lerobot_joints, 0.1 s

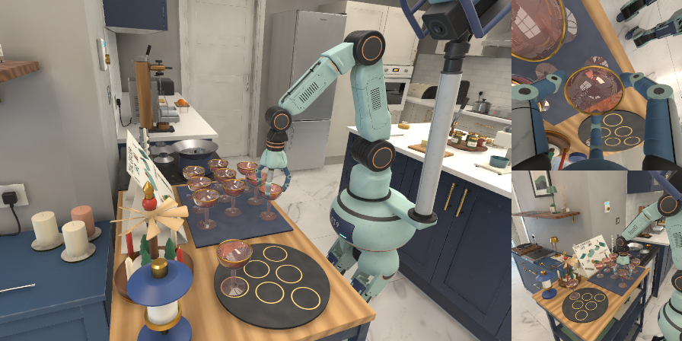R joints 7 6 124 1 42 -122, 364 -42 123, 1 0 -100, -42 91 -1, 83, tips 0 -57 147, 41 21 147, -40 21 147. Torso joints 280. Base. Camera 792 816 585, -36 -85 -38, -93 37 6
{"j1.pos": 6.6, "j2.pos": 5.9, "j3.pos": 123.6, "j4.pos": 1.3, "j5.pos": 42.4, "j6.pos": -122.2, "grip.pos": 59, "thumb_x.pos": 0.0, "thumb_y.pos": -56.9, "thumb_z.pos": 146.8, "index_x.pos": 40.9, "index_y.pos": 21.5, "index_z.pos": 147.2, "middle_x.pos": -40.4, "middle_y.pos": 21.3, "middle_z.pos": 147.2, "t1.pos": 280.4, "forward.pos": 0.0, "left.pos": 0.0, "turn_left.pos": 0.0}

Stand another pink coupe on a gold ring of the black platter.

{"j1.pos": 6.6, "j2.pos": 6.0, "j3.pos": 123.6, "j4.pos": 1.3, "j5.pos": 42.3, "j6.pos": -122.2, "grip.pos": 45, "thumb_x.pos": 0.0, "thumb_y.pos": -43.9, "thumb_z.pos": 145.9, "index_x.pos": 26.9, "index_y.pos": 15.5, "index_z.pos": 144.2, "middle_x.pos": -27.4, "middle_y.pos": 15.3, "middle_z.pos": 144.2, "t1.pos": 280.4, "forward.pos": 0.0, "left.pos": 0.0, "turn_left.pos": 0.0}
